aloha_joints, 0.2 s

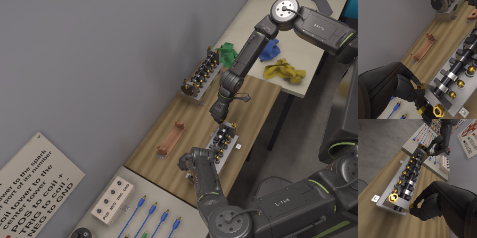R joints 100 22 -128 99 95 -30 0, 473 -26 157, -7 -20 -98, 31 93 -21, 2, tips 13 29 104, 13 49 105, 6 37 55, -8 34 50, -18 33 45. L joints 98 54 -125 110 61 -44 54, 492 227 156, -20 6 -98, -94 27 21, 2, tips 13 -28 105, 13 -49 105, 6 -37 56, -8 -35 50, -18 -34 45. Torso joints 863. Base. Camera 274 560 1108, 33 -45 -83, -88 -46 -10
[1.705, 0.948, -2.184, 1.914, 1.067, -0.770, 0.937, 0.03, 0.013, -0.028, 0.105, 0.013, -0.049, 0.105, 0.006, -0.037, 0.056, -0.008, -0.035, 0.050, -0.018, -0.034, 0.045, 1.747, 0.385, -2.239, 1.723, 1.656, -0.523, 0.006, 0.02, 0.013, 0.029, 0.104, 0.013, 0.049, 0.105, 0.006, 0.037, 0.055, -0.008, 0.034, 0.050, -0.018, 0.033, 0.045, 0.863, 0.000, 0.000, 0.000]

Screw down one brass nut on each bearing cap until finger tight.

[1.688, 0.963, -2.159, 1.824, 1.432, -0.646, 0.161, 0.00, 0.016, -0.050, 0.095, 0.017, -0.029, 0.096, 0.006, -0.037, 0.056, -0.008, -0.035, 0.049, -0.018, -0.034, 0.045, 1.696, 0.423, -2.159, 1.822, 1.167, -0.699, 0.854, 0.00, 0.017, 0.055, 0.092, 0.018, 0.026, 0.093, 0.006, 0.037, 0.054, -0.008, 0.034, 0.049, -0.018, 0.034, 0.044, 0.863, 0.000, 0.000, 0.000]
